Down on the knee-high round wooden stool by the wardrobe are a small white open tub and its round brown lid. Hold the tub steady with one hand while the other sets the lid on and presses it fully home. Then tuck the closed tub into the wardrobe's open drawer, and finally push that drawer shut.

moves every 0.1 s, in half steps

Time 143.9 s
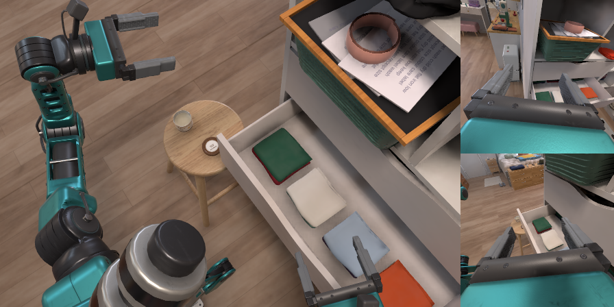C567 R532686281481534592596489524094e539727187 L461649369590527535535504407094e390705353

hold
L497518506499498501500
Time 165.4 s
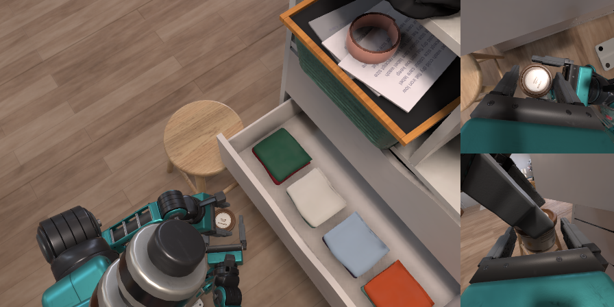C567 R477786319493508599600500507094e500753199 L480777315553584504507500400071e387750283

Re521494507
Re527490513
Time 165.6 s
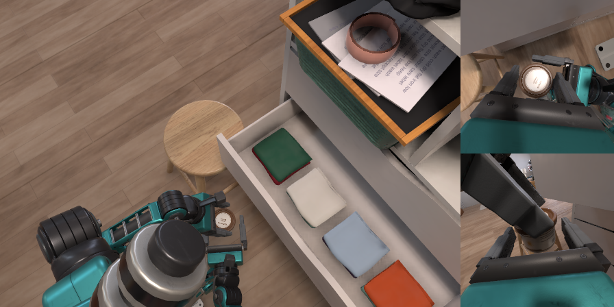C567 R477786319493508599600500507094e502752200 L480777316553584504507500400071e387750283

Re529488513 L500498500
R503500477494498500500 L500476500500502500500
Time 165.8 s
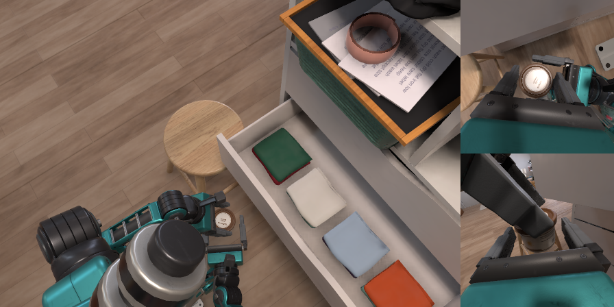C567 R477786319493509599600500507094e505751202 L480777315553584504507500400071e387750283

R504498446490496498500 L500446500500504500500
R507496432484496498500e511496425 L503426506500510500500e528508537
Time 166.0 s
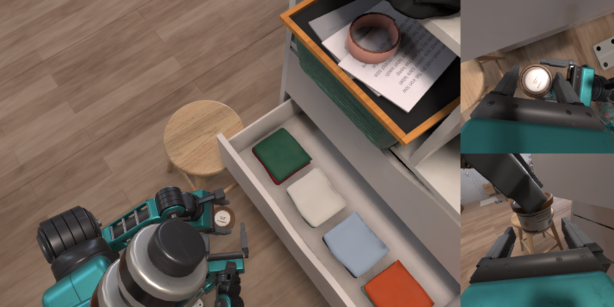C567 R478786311492514599600500508094e506751195 L480769316554584503505500400071e388751285

R512492438483496500500e507492427 L508418514500516500500
R515486446484496498474e518486441 L511420520500518500500e540502590
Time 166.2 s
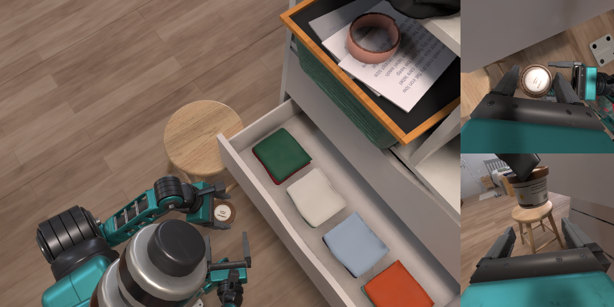C567 R479784305490521597600501510094e507750187 L481760318554584499498500400071e393752291

R518482458484500498500e553474471 L511428520500516500500e528490609
R520482466482502498500e576462496 L511432520500516500500e524480611
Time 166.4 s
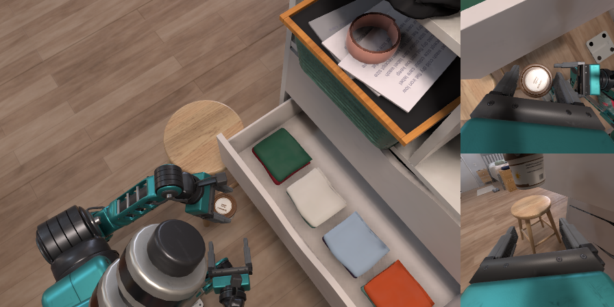C567 R481782300491527596600500509081e513747183 L483753320553584496492500400071e396751303

R526482469477504500460e583454508 L511428517500516500500e525468609
R537472472472506500462e589440517 L510414516500514500500e529452619
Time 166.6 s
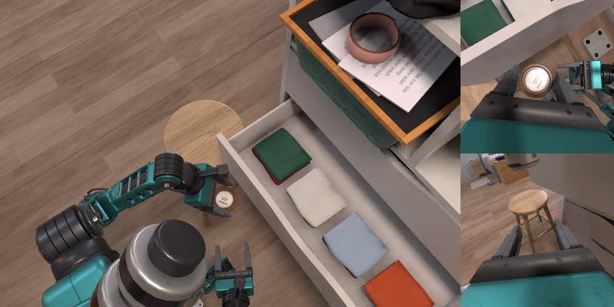C567 R485780297493535593600501507063e522742184 L484744322553585493486500401071e399747315

R546466472468508498460 L508402514500512500500e531434624
R549466472468512498460 L507398513500508500500e531420618
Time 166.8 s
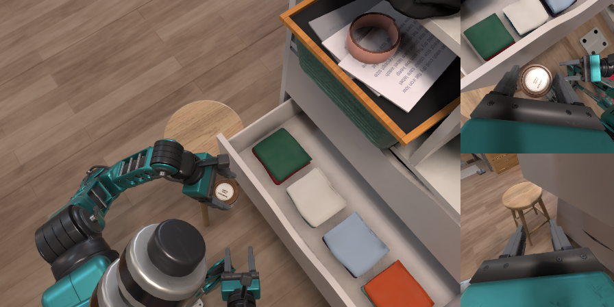C567 R490775294496547588600501504045e531735186 L484733323552585491482500402071e402740329

R550466474469516499460 L510404513e529416602
R550466480473520501460 L519420520499498499500e528418581
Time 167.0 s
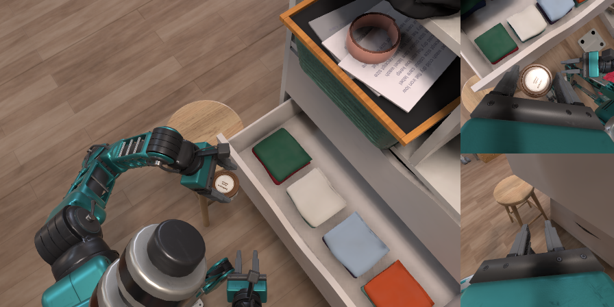C567 R495772291502556583600500497027e538729188 L486723325552585491482500402071e406731341

R550468485482524501500 L532438533499492499500e524426563
R551470490487530501500 L546456547499484499500e523434547
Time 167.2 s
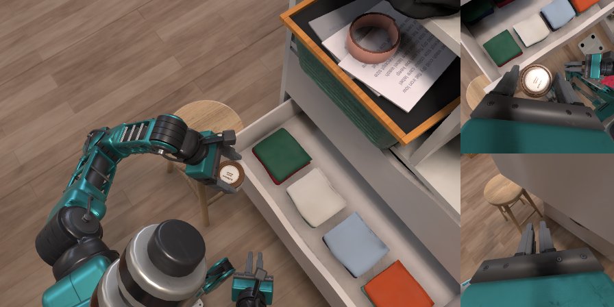C567 R501768289510562578599500487009e540726189 L490717329553585492486500401071e409722348

R550470491490534501500 L558472558501476499500e531450532
R550470494493534501500 L567488566501470499500
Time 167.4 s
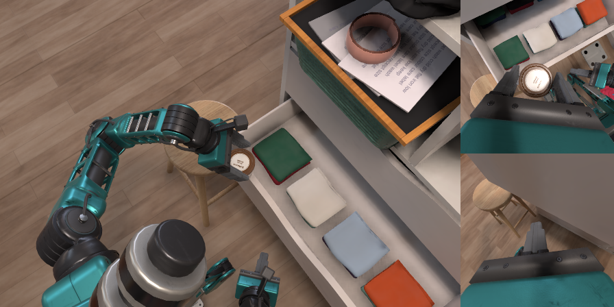C567 R506765288519564574597500475000e541725190 L496714336553585498496500400071e412716352

R548472492494534503500 L572498572500466497500
R544476491496532501500 L575502575501464499500
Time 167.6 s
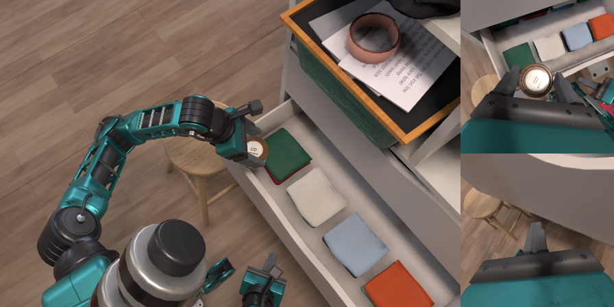C567 R512762287528566570593501463000e541725190 L504715344553585505509500400071e418715353

R534480492496526501500 L572506575501464499500
R517490497497514500500 L568512568501468499500
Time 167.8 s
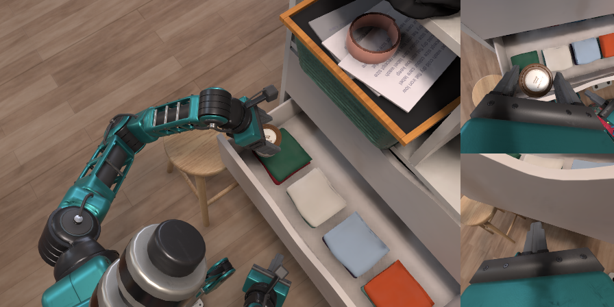C567 R515760287533567566589500455000e541725191 L512715352552585512522500403071e424714353

L560524559501472499500
R500500500 L549540547501476499500
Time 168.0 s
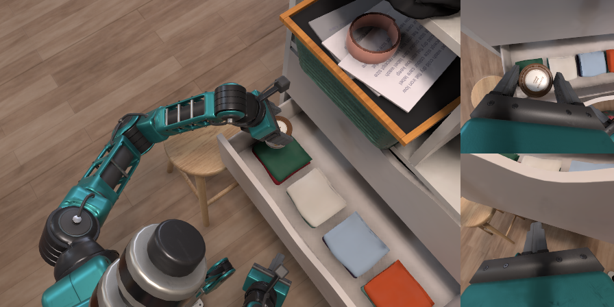C567 R515760287534567566589500454000e541725192 L518718358551584517532500405071e429714352

L533558534500482500500
L521576522500490500500
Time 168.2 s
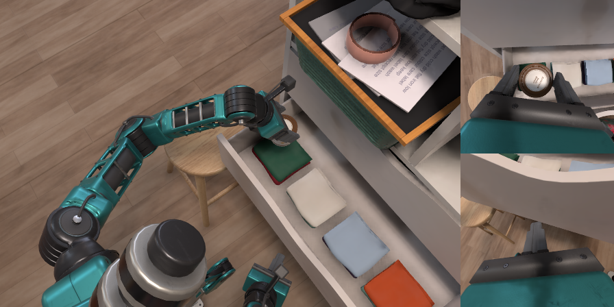C567 R515760287534567566589500454000e541725192 L522725362549585520538500407071e431715351

L513590510501494499500
L506598503e479544478
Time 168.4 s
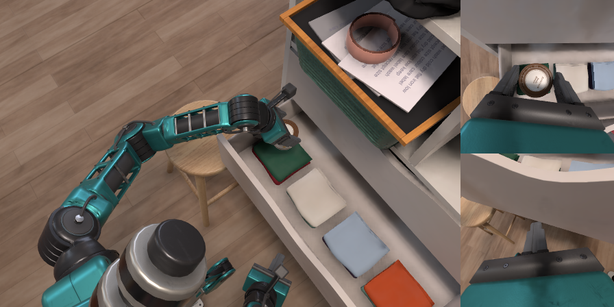C567 R515760287534567566589500454000e541725192 L523736363549584521540500408071e429719349

L501594499500500500500e479540478
L499578499e483530483
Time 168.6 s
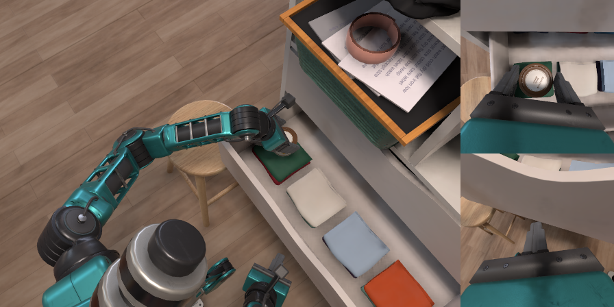C567 R515760287534567566589500454000e541725192 L523746363549584521539500408071e427723347

L499556499
L499534499
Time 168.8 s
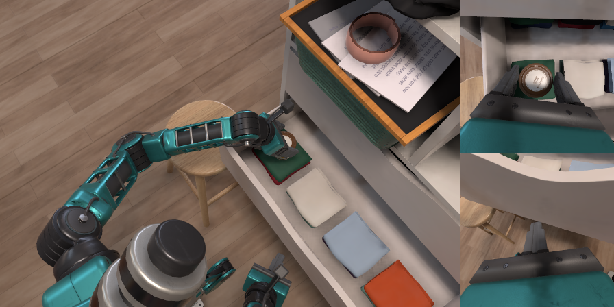C567 R515760287534567566589500454000e541725192 L523751363549584521539500408071e425726345

L500520500
L500514500
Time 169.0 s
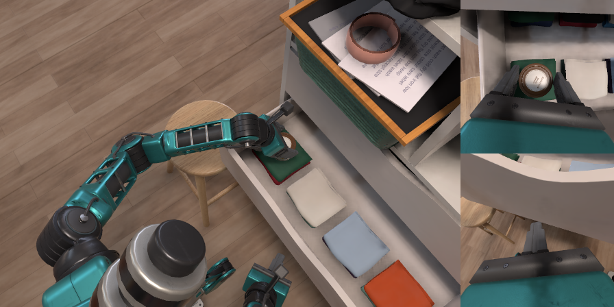C567 R515760287534567566589500454000e541725192 L523753363549584521539500408071e425726345

L500510500
L499504499
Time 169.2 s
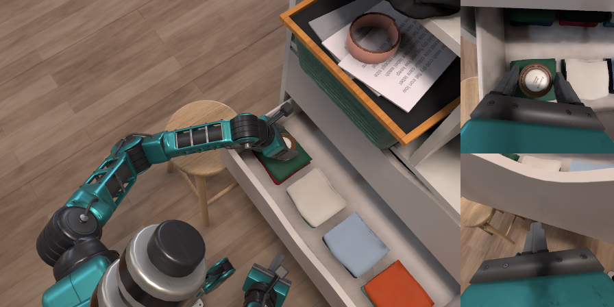C567 R515760287534567566589500454000e541725192 L523754363550584521539500408071e425727345

hold
hold
L500504500499500501523
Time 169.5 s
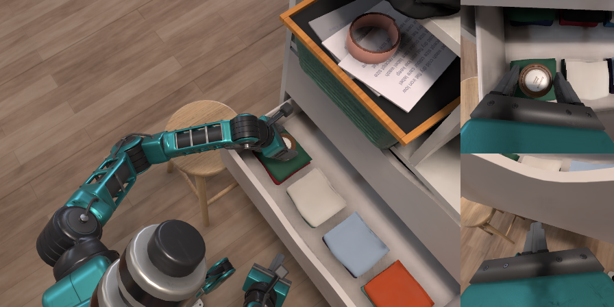C567 R515760287534567566589500454000e541725192 L523754363550584521539500408071e425727345

hold
hold
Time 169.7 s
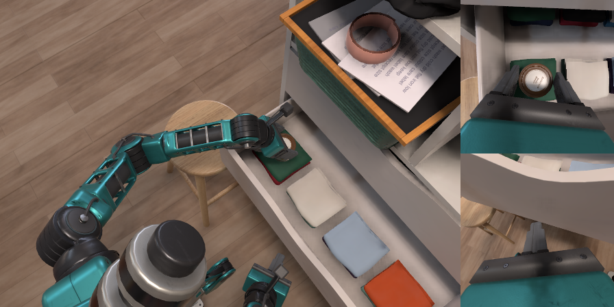C567 R515760287534567566589500454000e541725192 L523754363550584521539500408072e425727344

hold
hold
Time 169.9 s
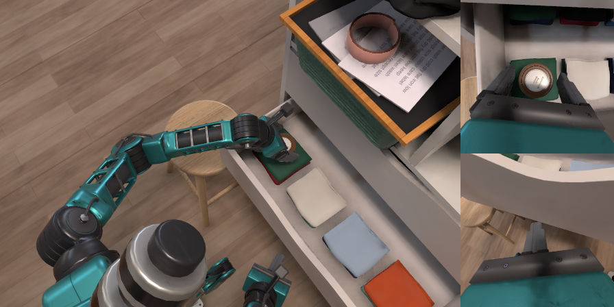C567 R515760287534567566589500454000e541725192 L523754363549584521539500408090e425727344

hold
L500498500
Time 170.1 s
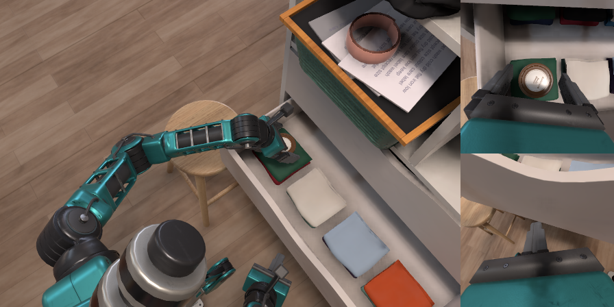C567 R515760287534567566589500454000e541725192 L523754363549584521539500408094e425727344

L499478499
L497450497
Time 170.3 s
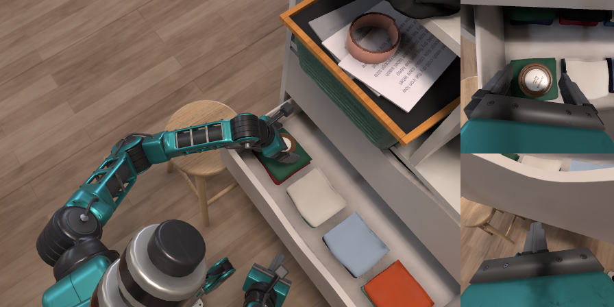C567 R515760287534567566589500454000e541725192 L523752363549584521539500408094e425726345

L496426499
L493414498
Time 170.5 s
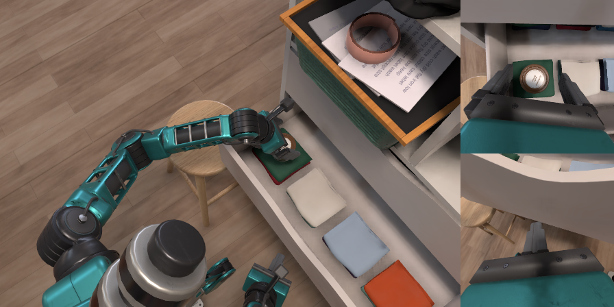C567 R515760287534567566589500454000e541725192 L522744362549584521539500408094e426724347

L483416494
L476424490
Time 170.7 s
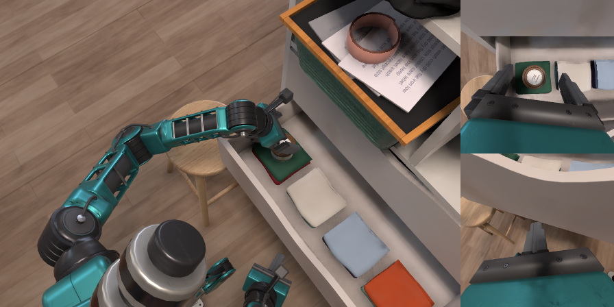C567 R515760287534567566589500454000e541725192 L520735362549584521539500408094e427720349

L466434485
L454444481
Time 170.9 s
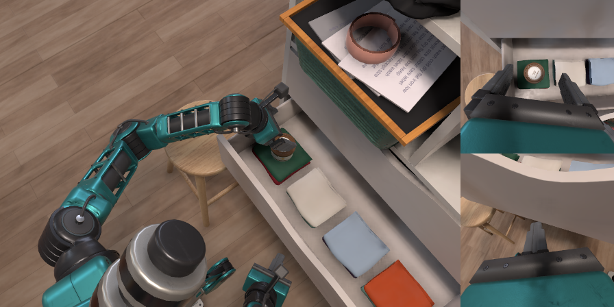C567 R515760287534567566589500454000e541725192 L517727360549584521539500408094e426718350

L441456476e466492508
L431466472e456496506
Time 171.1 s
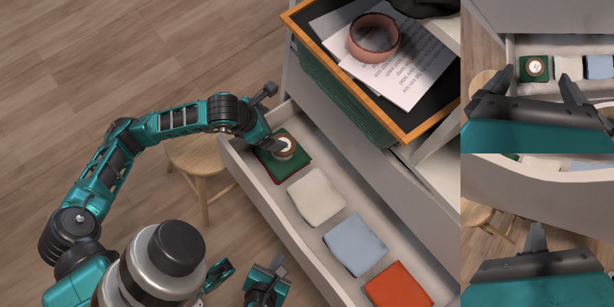C567 R515760287534567566589500454000e541725192 L510722358550584521539500408094e422717351

L423476466e442496506
L417482466e428484509
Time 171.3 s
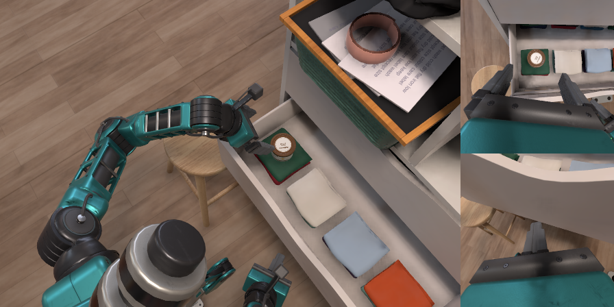C567 R515760287534567566589500454000e541725192 L502719354550584521539500408094e416716352

L423486469e421468513
L437490472e433468509
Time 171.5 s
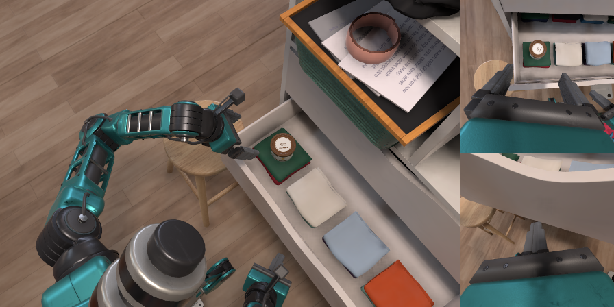C567 R515760287534567566589500454000e541725192 L493717350550584521539500408094e407713354

L462494481
L486498494
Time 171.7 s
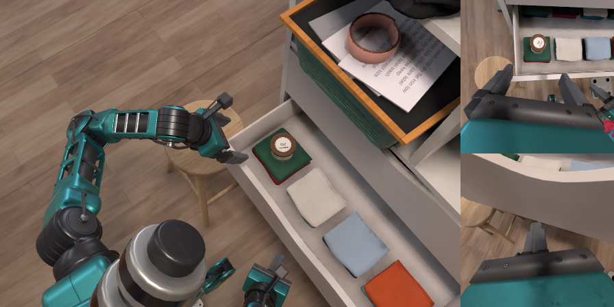C567 R515760287534567566589500454000e541725192 L488716348550584521539500408094e402711354

hold
hold
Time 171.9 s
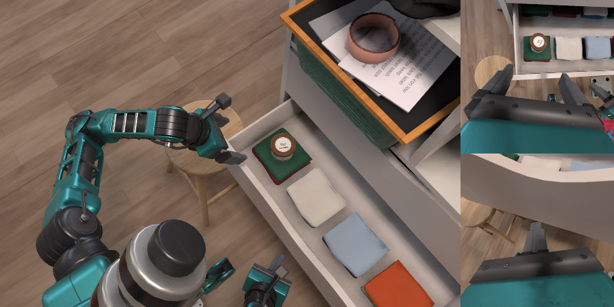C567 R515760287534567566589500454000e541725192 L488716348549584521539500408094e402710354

R511500509
R524500516
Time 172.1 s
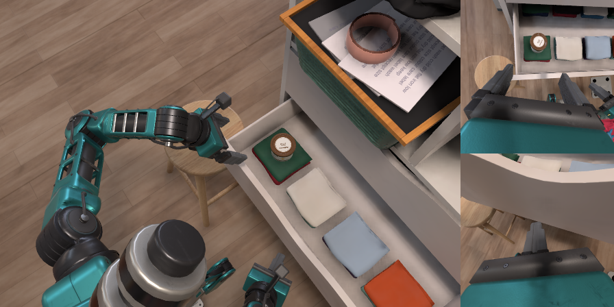C567 R516760288534567566589500454000e541725192 L488716348549584521539500408094e402710354

R528500520
R528500517
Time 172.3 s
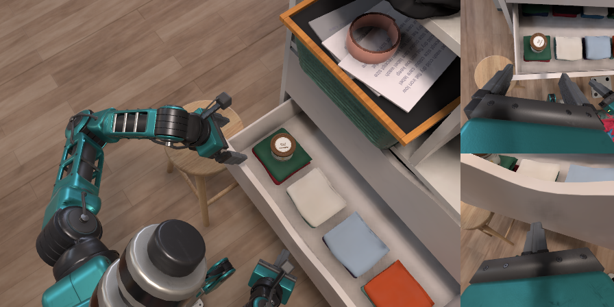C567 R519760290534567566589500454000e542723193 L488716348549584521539500408094e402710354

R528500520
R532500522
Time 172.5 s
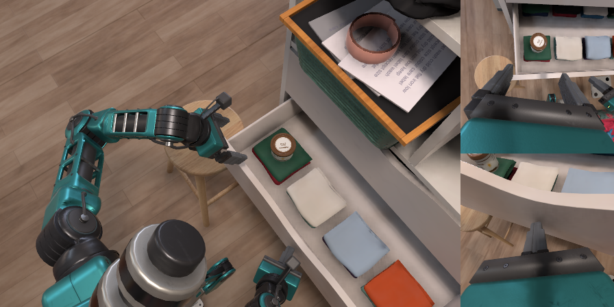C567 R522760292534567566589500454000e543722193 L488716348549584521539500408094e402710354

R542500529
R548500535
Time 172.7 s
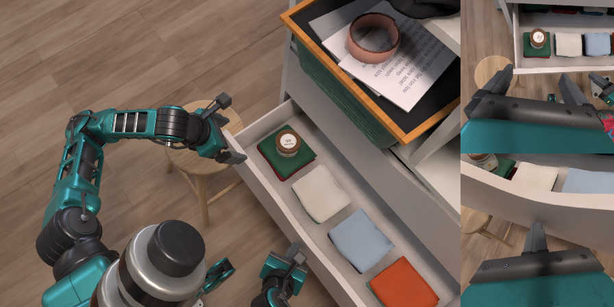C567 R526760295534567566589500455000e544721194 L488716348549584521539500408094e402710354

R555500539
R562500543
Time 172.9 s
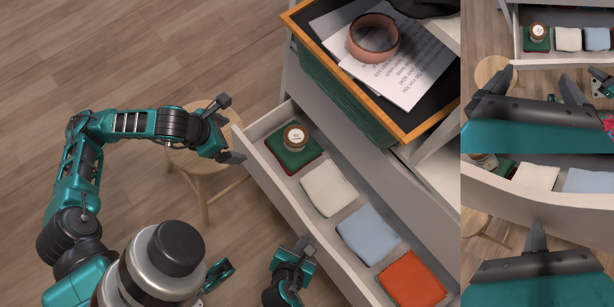C567 R532760299534567566589500455000e545719196 L488716348549584521539500408094e402710354

R567498546
R569498545
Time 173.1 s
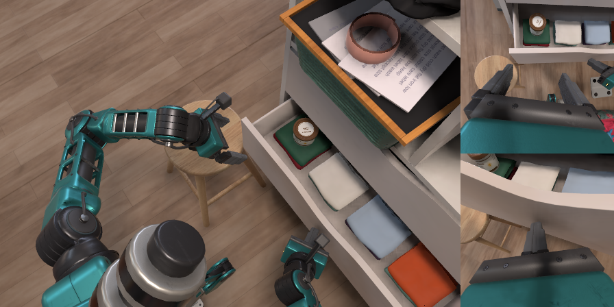C567 R539760304534567566589500455000e546717199 L488716348549584521539500408094e402711354

R569498545
R567500546
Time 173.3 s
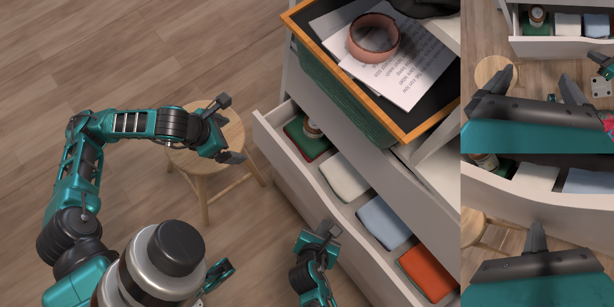C567 R547760309533567566589500455000e547715202 L488716348549584521539500408094e402711354

R566500545
R557500539
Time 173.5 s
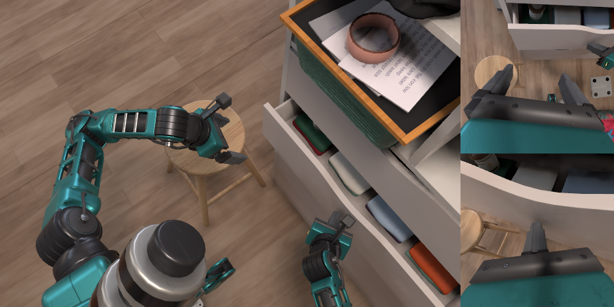C567 R554760314534567566589500455000e547713206 L488716348549584521539500408094e402710354

R549500533
R541500528
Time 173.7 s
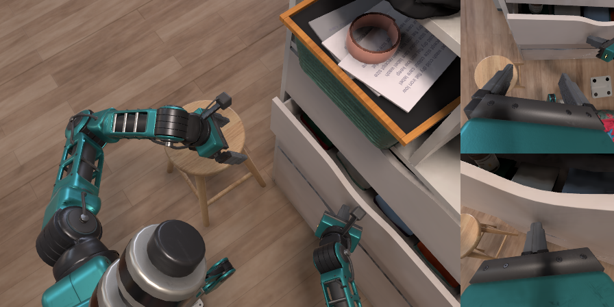C567 R560760318534567566589500455000e547711210 L488716348549584521539500408094e402710354

R532500522
R525500517
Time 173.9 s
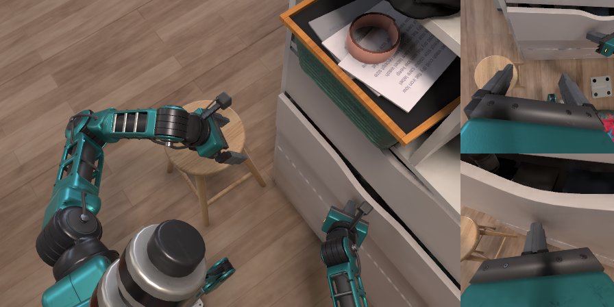C567 R563760321534567566589500455000e547710212 L488716348549584521539500408094e402710354

R517500512
R508500506
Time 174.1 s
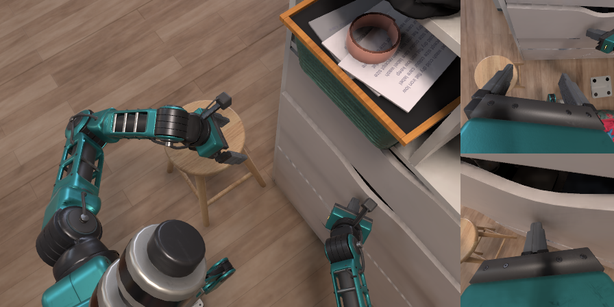C567 R565760322534567566589500455000e547710214 L488716348549584521539500408094e402710354

R506500503
R506500503
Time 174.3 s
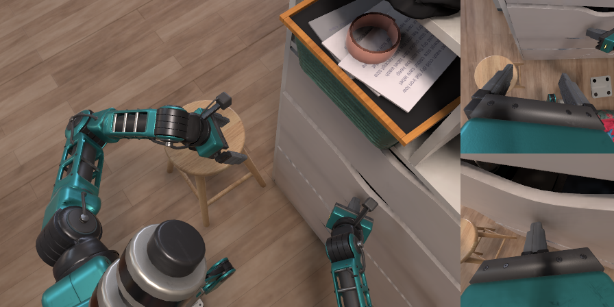C567 R566760322534567566589500455000e547710214 L488716348549584521539500408094e402710354

R507500504
R506500503
